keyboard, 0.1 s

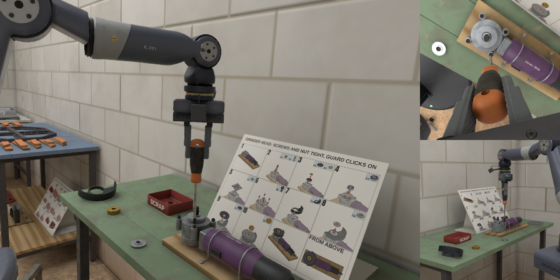R -20 156 712, 1 100 0, 100 -1 2, 31. Camera 411, 1 17 98, 100 -6 0

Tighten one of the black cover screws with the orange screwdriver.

> a1 q12 x31
